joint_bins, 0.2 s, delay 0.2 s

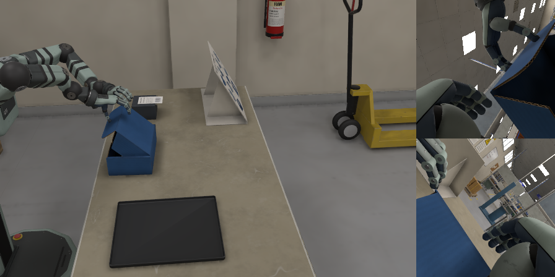R joints 130 21 59 114 50 30 -12, 559 -47 189, 37 6 -93, 91 19 37, 70, tips 12 -2 104, 18 81 106, 3 80 106, -10 81 102. L joints 91 55 61 108 -33 1 -116, 575 94 167, 70 -51 -50, -17 56 -81, 44, tips 12 -12 104, 18 -69 105, 3 -69 105, -10 -71 102. Torso joints 718. Base. Camera 824 -1607 975, 4 86 -50, 100 -6 -1

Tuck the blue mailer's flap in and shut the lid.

128 128 128 128 128 128 128 217 128 128 128 128 128 128 128 128 128 128 128 128 136 115 124 97 148 77 150 158 128 128 128 128 128 128 128 128 128 128 128 128 128 128 128 128
